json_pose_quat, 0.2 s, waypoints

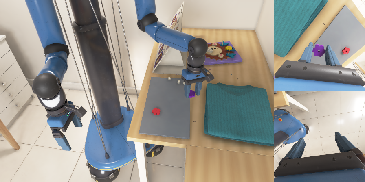R 430 -301 177, 9 4 -99, 76 -64 5, 94. L 449 234 111, 7 -6 -100, -23 -97 5, 41. Base. Camera 977 -297 794, -67 33 -67, 50 86 -8
{"right": {"position": [0.430, -0.301, 0.177], "rotation": [0.003, 0.905, 0.423, 0.050], "gripper": 0.094}, "left": {"position": [0.449, 0.234, 0.111], "rotation": [0.028, 0.992, -0.117, 0.036], "gripper": 0.041}, "base": [0.000, 0.000, 0.000]}

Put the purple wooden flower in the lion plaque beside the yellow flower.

{"left": {"position": [0.439, 0.289, 0.115], "rotation": [0.030, 0.997, -0.076, -0.009], "gripper": 0.031}}
